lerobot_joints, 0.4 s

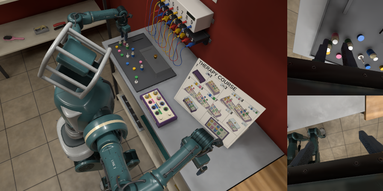R joints 18 117 -8 109 119 -92 13, 321 -452 1048, 0 0 -100, 0 -100 0, 110. L joints 111 75 -118 79 -83 83 -165, 442 536 880, 0 0 -100, 23 -97 0, 33. Torso joints 320. Base. Camera 20 -622 1937, 25 50 -83, 89 -45 0
{"right_j1.pos": 18.0, "right_j2.pos": 117.5, "right_j3.pos": -7.7, "right_j4.pos": 109.2, "right_j5.pos": 118.6, "right_j6.pos": -92.2, "right_j7.pos": 13.5, "right_grip.pos": 100, "left_j1.pos": 110.9, "left_j2.pos": 75.2, "left_j3.pos": -118.3, "left_j4.pos": 78.6, "left_j5.pos": -83.4, "left_j6.pos": 83.2, "left_j7.pos": -165.0, "left_grip.pos": 30, "t1.pos": 320.3, "forward.pos": 0.0, "left.pos": 0.0, "turn_left.pos": 0.0}

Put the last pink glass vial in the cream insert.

{"right_j1.pos": 17.9, "right_j2.pos": 117.5, "right_j3.pos": -7.6, "right_j4.pos": 109.2, "right_j5.pos": 118.6, "right_j6.pos": -92.2, "right_j7.pos": 13.5, "right_grip.pos": 100, "left_j1.pos": 109.3, "left_j2.pos": 75.0, "left_j3.pos": -118.6, "left_j4.pos": 78.5, "left_j5.pos": -83.3, "left_j6.pos": 81.4, "left_j7.pos": -165.0, "left_grip.pos": 30, "t1.pos": 320.2, "forward.pos": 0.0, "left.pos": 0.1, "turn_left.pos": 0.0}
